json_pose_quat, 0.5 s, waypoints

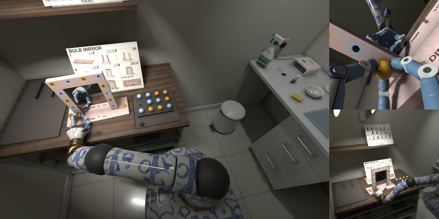R 521 553 61, 99 11 3, 3 1 -100, 27, tips 0 -21 147, 19 10 146, -18 10 146. Base. Head -10 55. Camera 11 139 755, 56 -10 -82, -17 -99 0
{"arm": {"position": [0.521, 0.553, 0.061], "rotation": [0.536, -0.515, 0.467, -0.478], "gripper": 0.027, "thumb": [0.000, -0.021, 0.147], "index": [0.019, 0.010, 0.146], "middle": [-0.018, 0.010, 0.146]}, "base": [0.000, 0.000, 0.000], "head": [-0.171, 0.964]}

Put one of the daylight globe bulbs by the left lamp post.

{"arm": {"gripper": 0.038, "thumb": [0.000, -0.026, 0.147], "index": [0.023, 0.013, 0.146], "middle": [-0.023, 0.013, 0.146]}, "head": [-0.169, 0.964]}
